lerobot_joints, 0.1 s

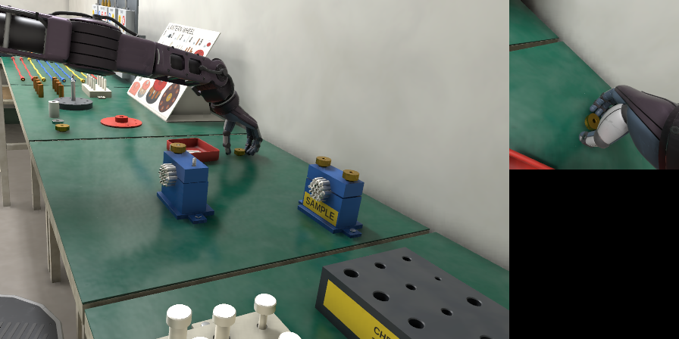R joints 86 1 -101 47 77 -45 29, 661 80 13, 0 0 -100, 90 43 0, 38, tips 13 14 105, 18 64 105, 3 64 106, -11 65 102, -24 67 92. Torso joints 555. Base. Camera 576 -932 312, 12 94 -32, 99 -9 11
{"j1.pos": 85.9, "j2.pos": 0.6, "j3.pos": -101.0, "j4.pos": 46.5, "j5.pos": 77.1, "j6.pos": -45.4, "j7.pos": 29.2, "grip.pos": 47, "thumb_x.pos": 12.6, "thumb_y.pos": 14.1, "thumb_z.pos": 104.5, "index_x.pos": 17.6, "index_y.pos": 64.4, "index_z.pos": 105.3, "middle_x.pos": 3.2, "middle_y.pos": 64.5, "middle_z.pos": 105.5, "ring_x.pos": -10.7, "ring_y.pos": 65.3, "ring_z.pos": 102.4, "little_x.pos": -23.7, "little_y.pos": 66.7, "little_z.pos": 91.9, "t1.pos": 554.9, "forward.pos": 0.0, "left.pos": 0.0, "turn_left.pos": 0.0}

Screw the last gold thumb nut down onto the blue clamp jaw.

{"j1.pos": 86.0, "j2.pos": 0.6, "j3.pos": -101.0, "j4.pos": 46.6, "j5.pos": 77.0, "j6.pos": -45.4, "j7.pos": 29.2, "grip.pos": 42, "thumb_x.pos": 12.7, "thumb_y.pos": 19.7, "thumb_z.pos": 104.6, "index_x.pos": 17.6, "index_y.pos": 58.7, "index_z.pos": 105.3, "middle_x.pos": 3.2, "middle_y.pos": 58.9, "middle_z.pos": 105.5, "ring_x.pos": -10.7, "ring_y.pos": 59.3, "ring_z.pos": 102.4, "little_x.pos": -23.1, "little_y.pos": 61.2, "little_z.pos": 91.9, "t1.pos": 555.0, "forward.pos": -0.2, "left.pos": -0.1, "turn_left.pos": 0.0}
